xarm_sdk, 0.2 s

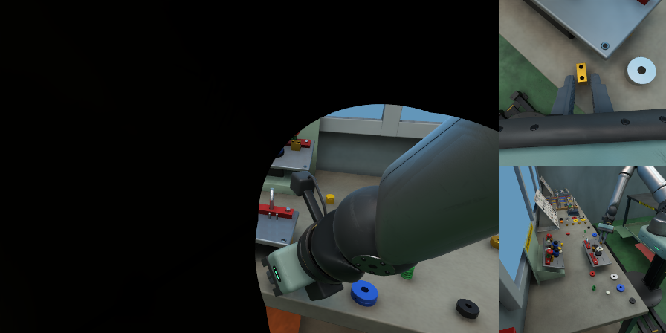R 422 -80 24, 45 46 -77, 72 -70 0, 20. Base. Camera 92 -137 345, 87 29 -39, 31 -95 -1
arm.set_servo_cartesian([422.5, -79.8, 23.9, 179.7, -39.8, 46.1])
arm.set_gripper_position(152)
base.move(0.0, 0.0, 0.0)

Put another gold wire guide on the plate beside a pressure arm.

arm.set_servo_cartesian([423.1, -79.0, 42.1, 179.9, -35.1, 46.2])
base.move(0.0, -0.1, 0.0)
